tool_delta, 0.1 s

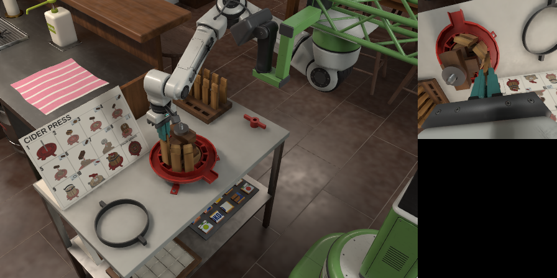R -159 943 1012, 0 100 0, -67 0 -75, 8. Base. Camera 1172, 0 69 72, 100 0 0

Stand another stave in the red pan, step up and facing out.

R500500510500500501492 B500500500
